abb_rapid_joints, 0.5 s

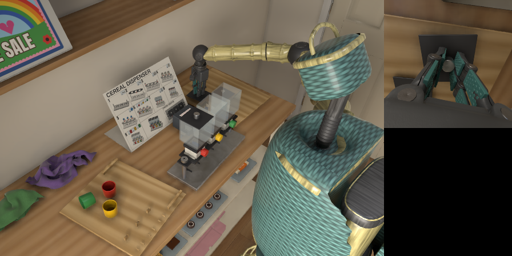R joints 92 45 74 76 96 77 -56, 886 -363 58, 0 1 -100, 100 -7 -1, 19. Torso joints 692. Base. Camera -203 785 1229, 52 -53 -67, -69 -72 3
MoveAbsJ [92.4,45.1,74.4,75.9,95.5,76.9,-55.9], vmax, fine, tool0;
g_MoveTo 19.2;
Set_torso [691.9];
Set_base [0.0,0.0,0.0];

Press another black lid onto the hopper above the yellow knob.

MoveAbsJ [99.6,47.8,76.8,83.4,97.6,84.9,-50.8], vmax, fine, tool0;
g_MoveTo 0.3;
